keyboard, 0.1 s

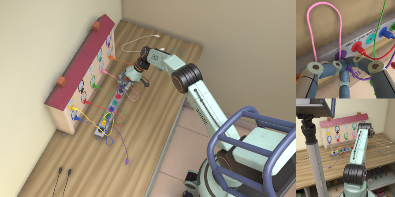R -67 1562 953, -53 81 -25, -75 -58 -32, 2, tips 0 -5 143, 9 2 144, -12 4 144. Base. Camera 2420, 4 87 49, 100 -4 0

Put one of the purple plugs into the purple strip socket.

> f1 z23
